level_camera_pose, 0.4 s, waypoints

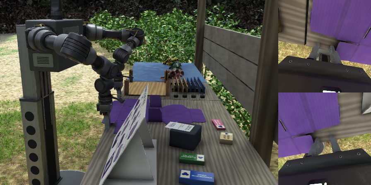R -152 540 1346, 6 100 -1, -6 0 -100, 35. L -125 542 1815, 5 100 -1, -6 0 -100, 35. Base. Camera 562, 0 27 96, 100 -1 0
R462635586506600499494500400035 L469635704505600499494500400035 B500500500

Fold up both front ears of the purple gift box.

R462637588 L469638701
